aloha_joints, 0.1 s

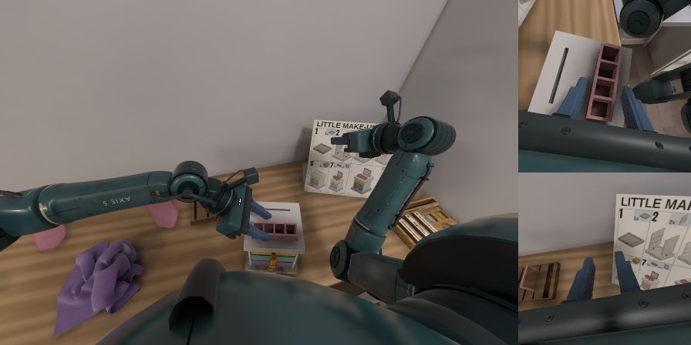R joints 24 5 32 133 25 -106 159, 464 -363 305, 84 6 -55, 7 -100 0, 29. L joints 77 26 -91 115 -87 49 -25, 309 -91 204, -21 -65 -73, -95 31 0, 48. Torso joints 456. Base. Head -15 44. Camera 109 -21 588, 69 -19 -69, -26 -97 0
[1.336, 0.447, -1.581, 2.009, -1.525, 0.849, -0.428, 0.43, 0.417, 0.094, 0.566, 2.313, 0.440, -1.852, 2.771, 0.26, 0.456, 0.000, 0.000, 0.000, -0.261, 0.768]

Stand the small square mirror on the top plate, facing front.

[1.380, 0.530, -1.541, 2.050, -1.494, 0.872, -0.363, 0.41, 0.417, 0.094, 0.566, 2.313, 0.440, -1.852, 2.771, 0.26, 0.456, 0.000, 0.000, 0.000, -0.259, 0.768]
